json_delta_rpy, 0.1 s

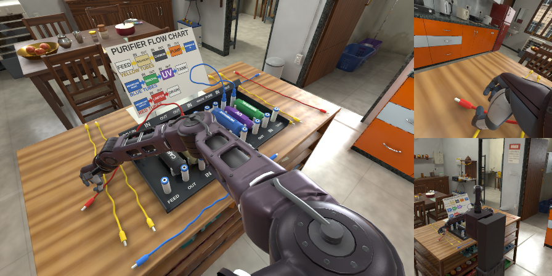R 598 24 53, -16 36 -92, 94 35 -2, 15, tips 14 20 90, 14 59 92, 5 37 62, -8 34 55, -18 33 50. Base. Head -41 46. Camera 113 -54 616, 53 -45 -72, -65 -76 0

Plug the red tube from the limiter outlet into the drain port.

{"arm": {"position": {"x": -0.4, "y": 0.3, "z": -2.6}}}
